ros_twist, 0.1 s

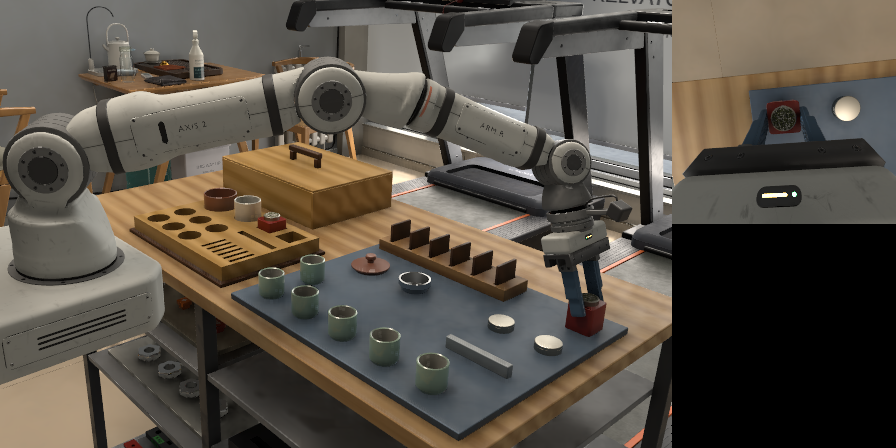R 650 -536 55, 0 -34 -94, -100 4 -1, 43. Base. Camera -321 -987 554, 64 68 -35, 73 -68 2

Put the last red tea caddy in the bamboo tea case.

twist: {linear: {x: -0.002, y: 0.004, z: 0.042}, angular: {x: 0.00, y: 0.00, z: 0.00}}
gripper: {position: 0.037}
cmd_vel: {linear: {x: 0.000, y: 0.000}, angular: {z: 0.00}}
